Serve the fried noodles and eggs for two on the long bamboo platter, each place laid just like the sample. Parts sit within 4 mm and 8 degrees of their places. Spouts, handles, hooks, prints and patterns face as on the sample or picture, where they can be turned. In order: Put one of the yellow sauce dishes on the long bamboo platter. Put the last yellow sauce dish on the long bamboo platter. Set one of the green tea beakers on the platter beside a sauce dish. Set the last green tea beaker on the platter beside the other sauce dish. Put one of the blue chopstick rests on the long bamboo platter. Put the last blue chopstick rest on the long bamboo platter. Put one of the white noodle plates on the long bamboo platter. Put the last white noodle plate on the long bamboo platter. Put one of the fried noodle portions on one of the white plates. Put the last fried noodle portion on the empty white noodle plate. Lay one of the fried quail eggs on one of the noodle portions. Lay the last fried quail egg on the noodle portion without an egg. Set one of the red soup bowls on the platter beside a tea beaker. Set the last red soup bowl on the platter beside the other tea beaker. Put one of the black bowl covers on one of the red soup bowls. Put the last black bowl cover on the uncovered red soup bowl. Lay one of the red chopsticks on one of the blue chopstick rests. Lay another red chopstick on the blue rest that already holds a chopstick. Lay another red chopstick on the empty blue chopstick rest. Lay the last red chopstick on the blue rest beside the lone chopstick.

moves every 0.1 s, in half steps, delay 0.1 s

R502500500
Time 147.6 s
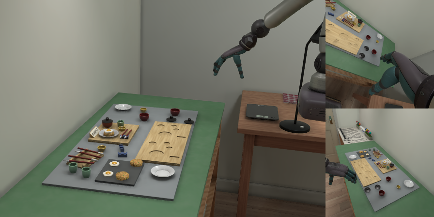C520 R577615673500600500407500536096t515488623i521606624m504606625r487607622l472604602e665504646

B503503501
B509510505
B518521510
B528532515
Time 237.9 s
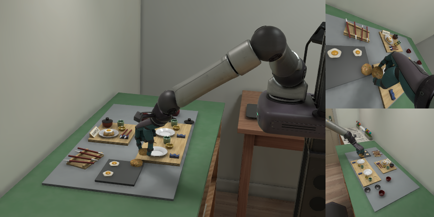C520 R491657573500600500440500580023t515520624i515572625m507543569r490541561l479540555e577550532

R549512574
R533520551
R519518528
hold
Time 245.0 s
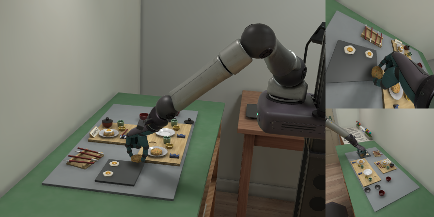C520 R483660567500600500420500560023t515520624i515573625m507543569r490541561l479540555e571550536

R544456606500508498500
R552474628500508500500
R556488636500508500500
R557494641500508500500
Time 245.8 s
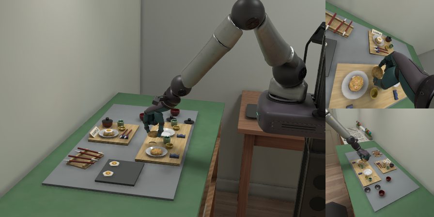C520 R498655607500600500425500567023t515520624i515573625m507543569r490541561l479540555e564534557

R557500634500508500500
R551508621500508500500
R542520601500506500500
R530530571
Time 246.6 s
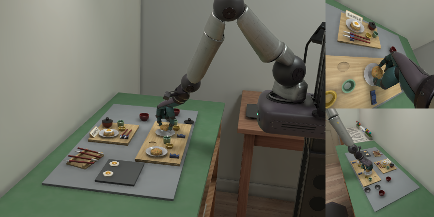C520 R508660632500600500429500570023t515520624i515573625m507543569r490541561l479540555e554533577

hold
hold
hold
R502504502
R502510502
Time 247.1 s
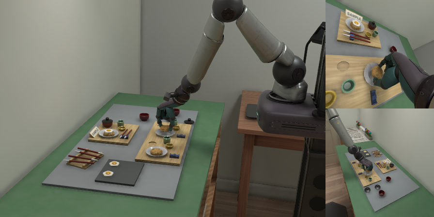C520 R508661632500600500429500570023t515520624i515573625m507543569r490541561l479540555e554533577

R502514502
R502516502
R502514502
R502512500
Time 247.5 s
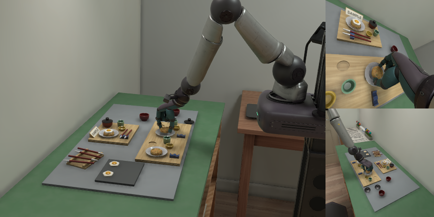C520 R508663632500600500429500570023t515520624i515573625m507543569r490541561l479540555e552535577

hold
R502502500
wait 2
Rt500502500i500498500
Rt500499500i500499500
Rt500498500i500502500
Rt500498500i500503500
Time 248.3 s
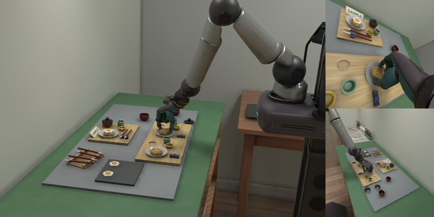C520 R508664632500600500429500570025t514518624i515574625m507543569r490541561l479540555e552536577

Ri500502500
Ri500502500m500500501r500500501l500500501
R500488498m500500503r500500502l500500502
R497470493t500499500m500500504r500499503l500499502
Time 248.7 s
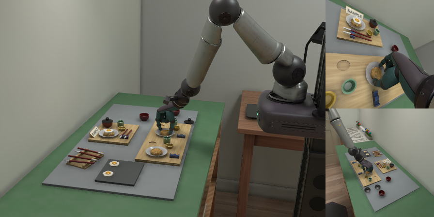C520 R508664632500600500429500570027t514517624i515576625m507543569r490541562l478540556e552536577

R485456471500494502500r500500502l500500502
R469456439500488500500m500500502r500500502
R450466407500482500500r500500502l501500502
R436480384500478500500m500500501
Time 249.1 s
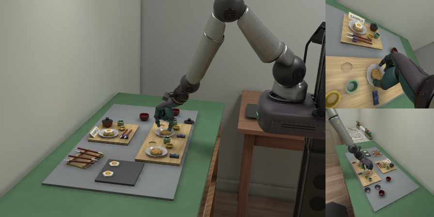C520 R505658626500600500426500568028t514517624i515577625m507543573r490540565l478540558e557532572

R428490373500474500500
R425496366500472500500
R425498364500472500500
R425498364500472502500
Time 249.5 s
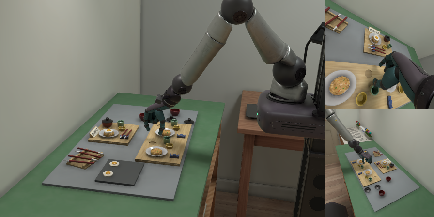C520 R493657607500600500418500557028t514517624i515577625m507543574r490540566l479539560e560534562

R425498364500474502500
R427498365500474502500
R425498364500474500500
R427498365498472500500
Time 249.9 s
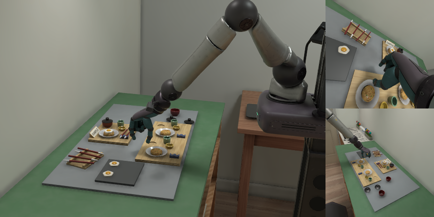C520 R480657583500600500410500543028t514516624i515577625m507543574r490540566l479539560e562539554

R425498364498472500500
R427498367498472502500
R427500368500474502500
R430500373500474502500
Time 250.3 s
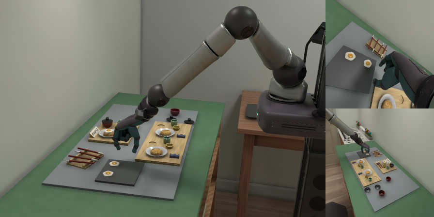C520 R469657564500600500405500531028t514516624i515577625m507543574r490540566l479539560e560545550

R441510391500478500500
R458522421500484500500
R476526453
R490520478
